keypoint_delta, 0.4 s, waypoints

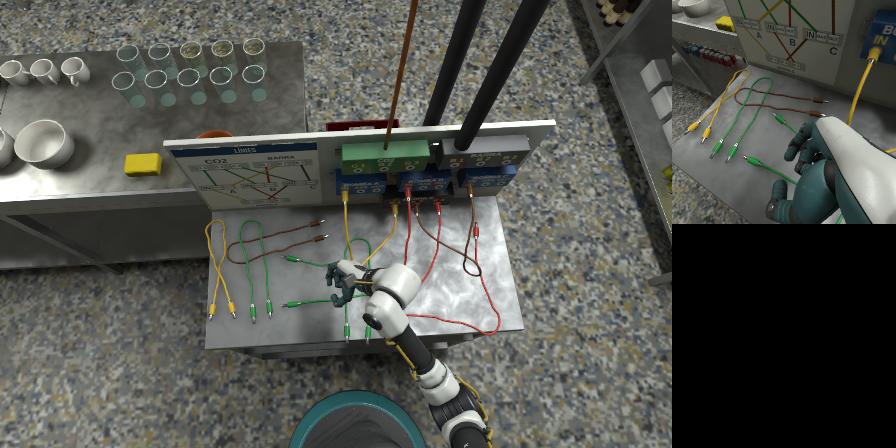R -19 986 203, -52 76 -38, -27 28 92, 13, tips 18 27 106, 18 67 108, 6 44 75, -10 40 66, -21 39 60. Base. Camera 2003, -1 93 36, 100 1 0

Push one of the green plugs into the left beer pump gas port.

R477550441582518477547514468t500500500i500500500m500500500r500500500l500500500 B500500500
